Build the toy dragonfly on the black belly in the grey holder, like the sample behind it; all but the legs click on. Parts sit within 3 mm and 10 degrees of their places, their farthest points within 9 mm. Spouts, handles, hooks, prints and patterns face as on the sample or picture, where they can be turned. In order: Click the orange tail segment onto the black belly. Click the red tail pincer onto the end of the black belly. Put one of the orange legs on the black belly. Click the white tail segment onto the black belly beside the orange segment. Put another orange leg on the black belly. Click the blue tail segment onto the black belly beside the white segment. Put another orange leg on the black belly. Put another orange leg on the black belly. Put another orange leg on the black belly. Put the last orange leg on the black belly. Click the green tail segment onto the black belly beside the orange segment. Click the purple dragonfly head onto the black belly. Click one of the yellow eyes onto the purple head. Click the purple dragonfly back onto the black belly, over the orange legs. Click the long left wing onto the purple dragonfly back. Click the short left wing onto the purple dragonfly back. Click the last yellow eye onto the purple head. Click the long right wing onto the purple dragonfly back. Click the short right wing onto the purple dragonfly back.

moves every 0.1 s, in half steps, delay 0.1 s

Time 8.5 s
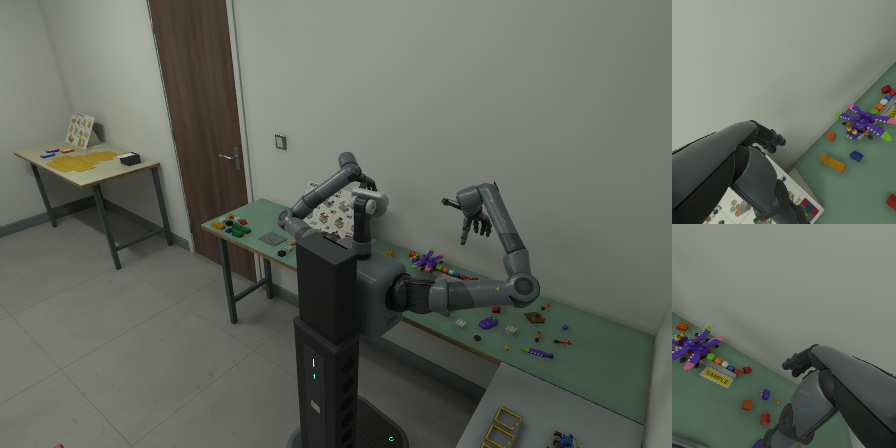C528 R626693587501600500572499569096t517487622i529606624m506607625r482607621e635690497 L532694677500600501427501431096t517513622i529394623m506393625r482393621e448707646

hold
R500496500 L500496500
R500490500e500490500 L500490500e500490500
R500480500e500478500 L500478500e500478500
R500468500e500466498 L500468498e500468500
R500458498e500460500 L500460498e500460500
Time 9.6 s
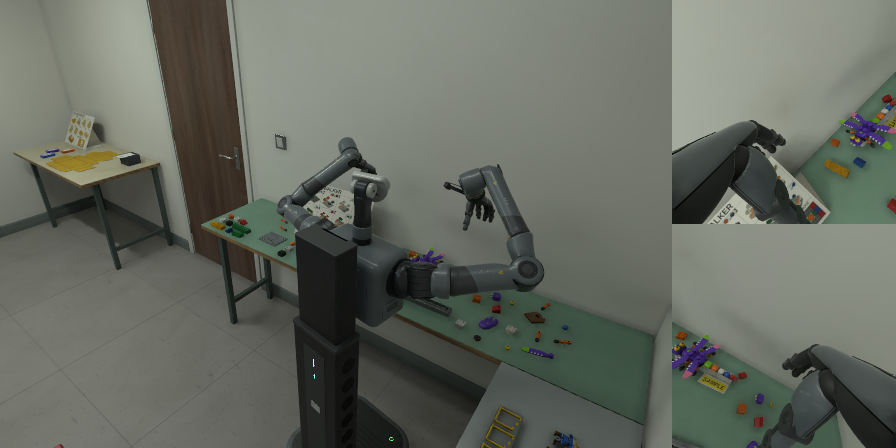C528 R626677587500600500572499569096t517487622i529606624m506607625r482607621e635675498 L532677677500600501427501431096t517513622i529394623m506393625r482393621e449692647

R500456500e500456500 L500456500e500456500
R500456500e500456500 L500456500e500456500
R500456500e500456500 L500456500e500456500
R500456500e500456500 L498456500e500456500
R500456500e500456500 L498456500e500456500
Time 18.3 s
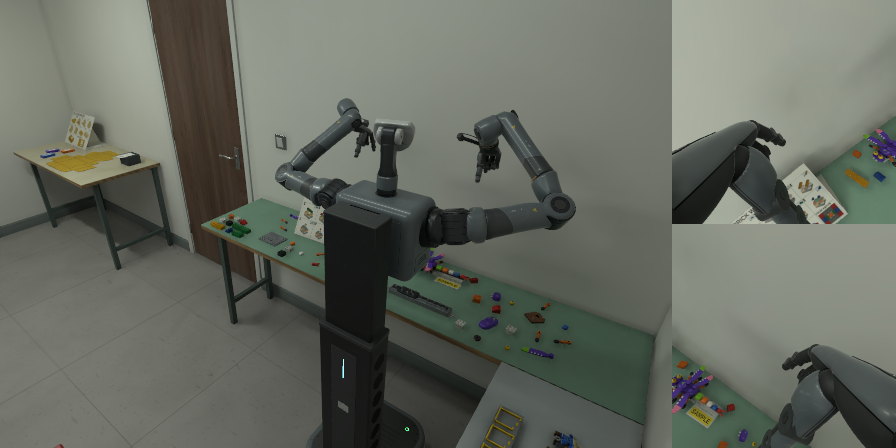C528 R636640608500600500561499579071t517487622i529605624m506544575r487540567e658636521 L529640682500600501439501421071t517513622i529395624m506456575r487459566e451653640

R546500465500510500500t500509502i499486502e495480438 L446500525500478500500t500491502i499514502e474500478
R565498447500514500500t500511502i499484498 L420500533500468500500t500489502i499516498e474506474
R581498435500516500500t500512500i499487492 L402500539500462500500t500488500i499513492e474510472
R595500429500520500500t500511496i499488487 L387502549498454500500t500489496i499512487e468502466
R605500425500522500500t500510492i499489487 L379502558500450500500t500490492i499511487e470502466
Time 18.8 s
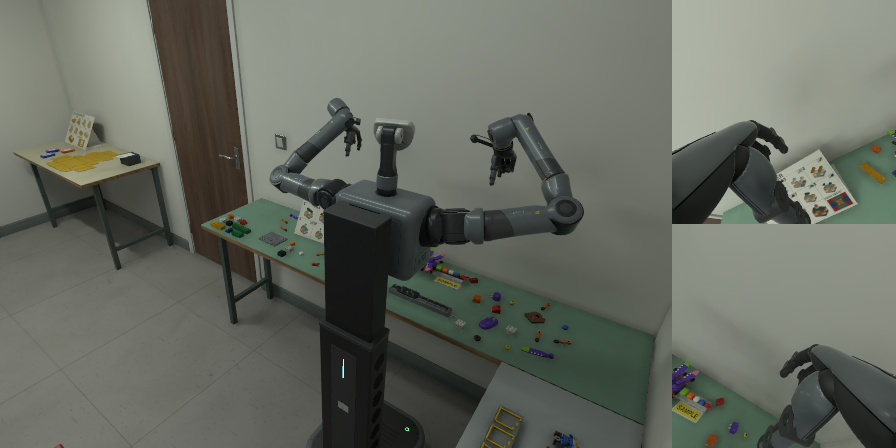C528 R649640599500600500568499573051t517498624i527587622m506544575r487540567e656633505 L513640689500600501457501410050t517502624i527413622m506456575r487459566e445655634

R607500423500522500500t500512485i499490491e457472407 L375500558500450502500t500488485i499511491e476498474
R607500423500522500500t500511487i499490496e447460417 L375500558500450502500t500489487i500503496e478488474
R603514423498522500500t500511491i499491499e439450429 L375502556498450502500t500490491i500503499e484488482
R597528427498520500500t500510497i500495500 L375500558500448502500t500499501i500504499
R579566441500516500500t500507499 L377504560500448502500t501489499i499515495m500500497r500500498
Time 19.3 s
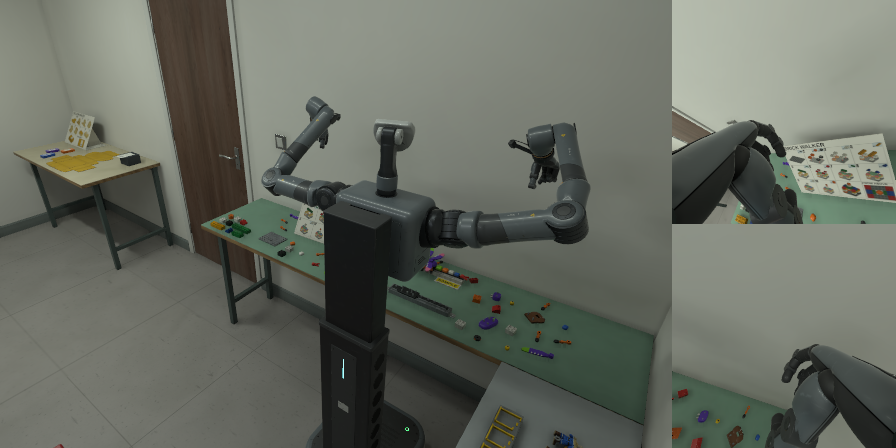C528 R679641576500600500582500557023t517518608i526569609m506544575r487540567e640620478 L478640706501600500505500400025t517483608i526426609m506456575r487459566e439653627

R561600457500514500500t500506498i499492497m500500498r500500499 L381514557500450502500t500498499i500502500m500500499r500501500
R542620471500510500500t500498500i500499500m500500499r500499500 L399548549500458502500t501486494i499508497m500500498r500500499
R530628478500506500500t500501500m500500501r500499500 L418588539500466502500t500502499i501493503m500500502r500500501e488530482
R522632484500506500500t500501500i500499500m500500501r500499500 L442616529500476502500
R516632486t501513496i499489495m500500498r500501498 L460628518500482502500r500500501
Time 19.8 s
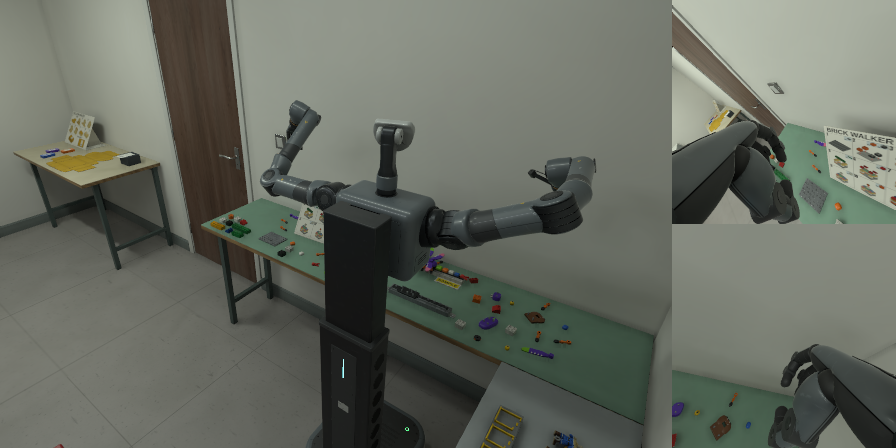C528 R692666567500600500587500549016t517522607i526566608m506544574r487540567e633614474 L452649718501600499540499409012t518474606i526435607m506456573r487460566e437655625

R512632490500502498500t500501500i500501500m500500499r500501500 L472634512502488502500
R510632492500502498500t500500501m500500501 L480634510502492502500
R508634494m500500502 L486636508500492500500
R506632494500502500500m500500501 L490634508500494500500
R506632496t500499500 L492636506500496500500
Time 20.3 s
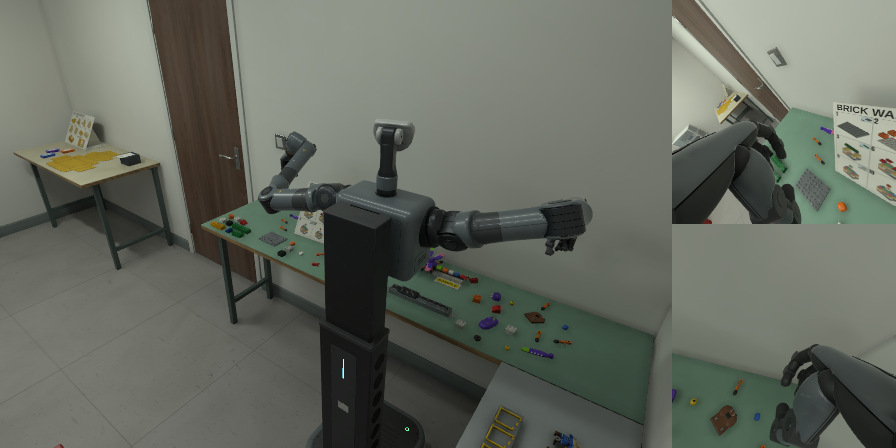C528 R696706564500600499588500547013t517526608i526567608m506544575r487541567e642625478 L443688722500600499551500414021t518480608i526428609m506456575r487460567e436673617

R504628496 L494634504502496500500
R502614498 L494634502502496500500
R500600498 L496634502
R500584500 L498636502500498500500e518538490
R500572500 L498636502e522538496
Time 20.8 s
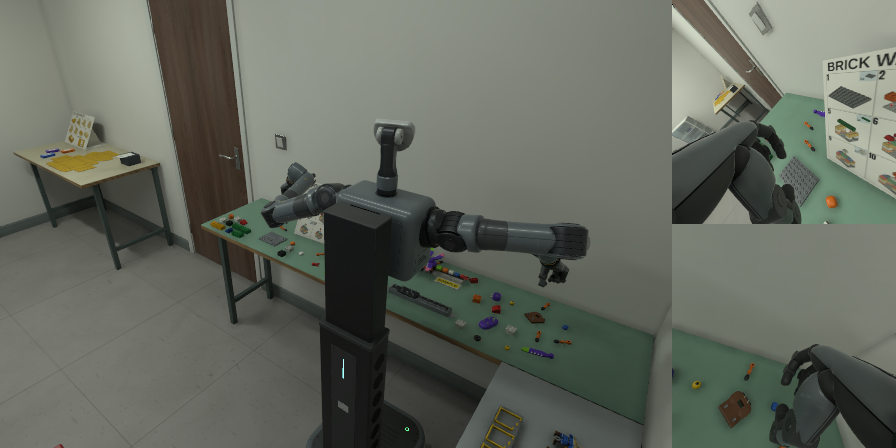C528 R697734563500600499589501546014t517526607i526567609m506544575r487541567e648640481 L441721723500600500554500416021t518480608i526428609m506456575r487460567e439684613

R500542500 L500634502e528540500
L502630502e534542504
L502616502e536538508
L500606500e536534510
L502592502
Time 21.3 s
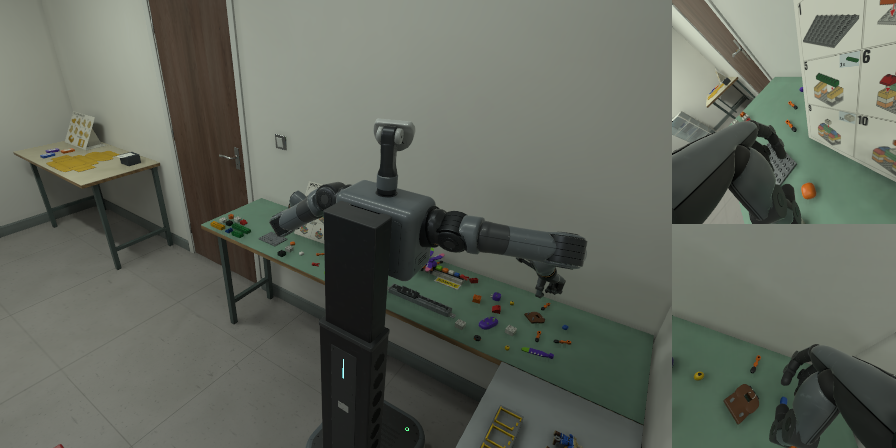C528 R697744563500600499589500546014t517526607i526567609m506544575r487541567e650646482 L440756723500600499554499416021t518480608i526428609m506456575r487460567e446694613

L502578502
L502550500
L500522500
hold
L498500498
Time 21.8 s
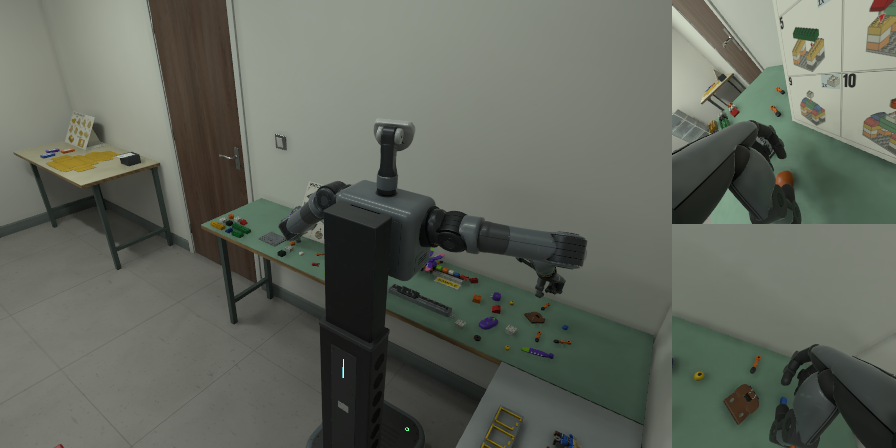C528 R697744563500600499589500546014t517526607i526567609m506544575r487541567e650646482 L440773723500600499555500416021t518480608i526428609m506456575r487460567e454699616

hold
hold
L498472500i500499500
L496444500500502500500
L494424500500518502500
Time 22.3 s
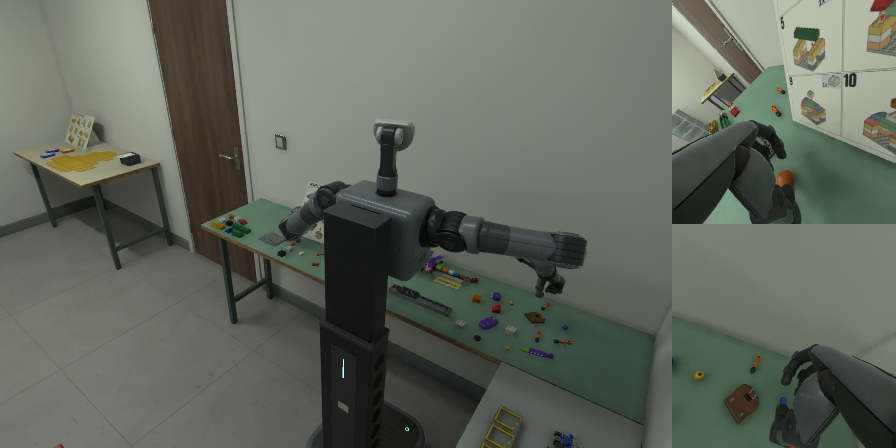C528 R697744563500600499589500546014t517526607i526567609m506544575r487541567e650646482 L440771723499600500555500416021t518480608i526428609m506456575r487460567e453699615

L492422498498534504500
L490438500496550508500
L490460500496560510500e456446497
L490480500496562510500e462444500
L492492500498562510500
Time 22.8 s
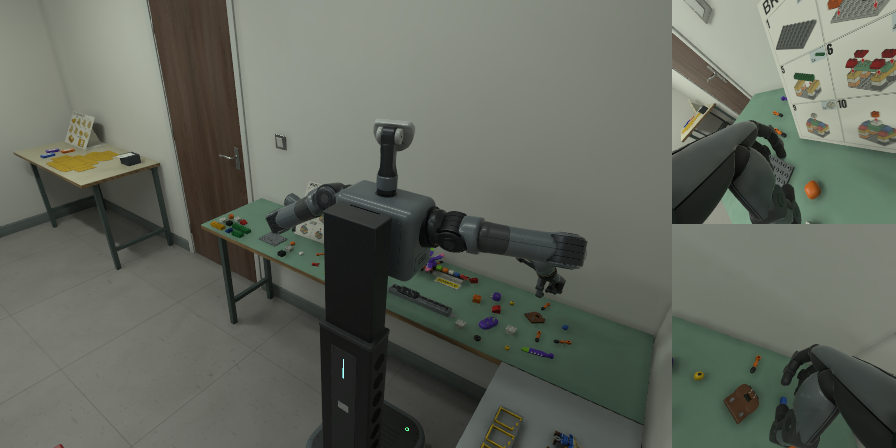C528 R697744563500600499589500546014t517526607i526567609m506544575r487541567e650646482 L438754723493600499523501403021t518480608i526427609m506456575r487460567e441688612

L490500498500564510500
L490506498502564510500
L492518496504564510500
L494530498504562510500
L496548500506554508500
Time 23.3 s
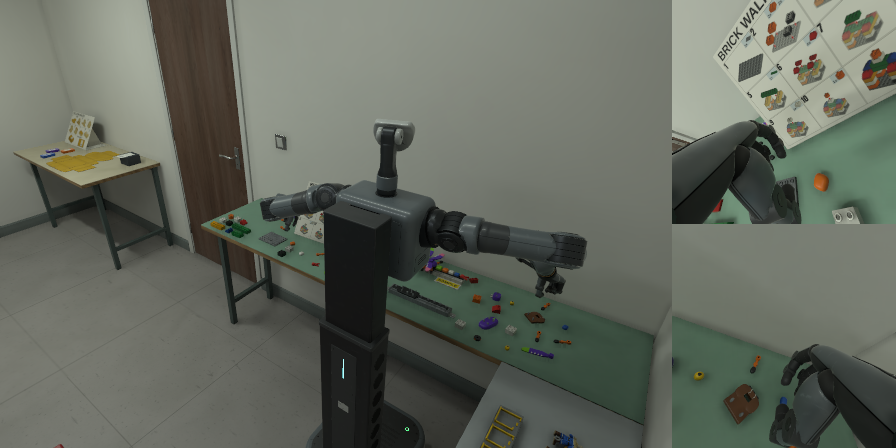C528 R697744563500600499589500546014t517526607i526567609m506544575r487541567e650646482 L436755723483598506466500406021t518480608i526427609m506456575r487460567e436677615

L500562502506542504500
L502564500502528502500
L504554500
L504536500500504500500
L502518500
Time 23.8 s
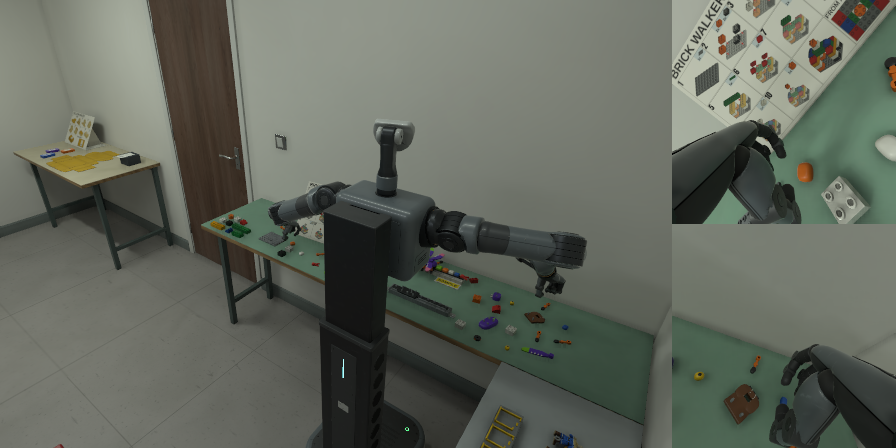C528 R697744563500600499589500546014t517526607i526567609m506544575r487541567e650646482 L434769724482597515438500421021t518480608i526427609m506456575r487460567e445686621

hold
L500500498500500502500
hold
hold
L500476504500496500500i500501500
